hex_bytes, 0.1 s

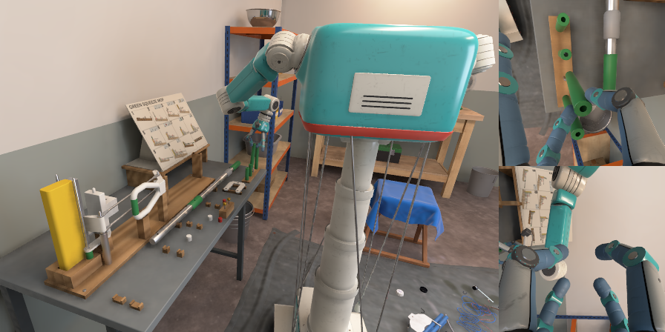R 283 135 1206, -99 3 12, 7 -70 71, 42, tips 0 -28 123, 28 0 123, 0 28 123, -28 0 123. L 41 428 1349, -30 95 -11, -85 -32 -42, 15, tips 0 14 123, 87 0 116, 0 -15 124, -88 0 116. Base. Camera 584, 2 37 93, 100 -4 0

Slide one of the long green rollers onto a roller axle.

800800800800800800AA88008008008008008008008008008008008007D38E578280080A7DBFEC800800800800800800800800800800800800800800800
